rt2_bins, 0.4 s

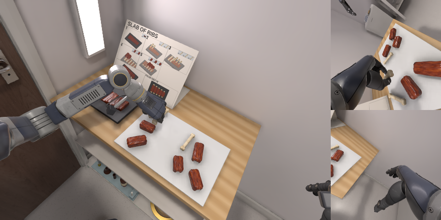R 445 -390 262, 0 0 -100, 100 0 0, 96, tips 15 -12 123, 21 106 124, 4 106 125, -13 107 122, -28 104 102. L 545 96 99, 40 -3 -92, 0 100 -3, 2, tips 15 -35 124, 16 -60 125, 6 -44 63, -10 -42 56, -22 -42 51. Base. Camera 155 -128 669, 59 29 -75, 56 -82 12

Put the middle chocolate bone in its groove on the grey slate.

0 128 128 128 128 128 128 0 128 128 128 128 128 128 128 128 128 128 128 128 128 128 128 124 206 129 127 132 128 255 128 128 128 128 128 128 128 128 128 128 128 128 128 128 128 128 128 128
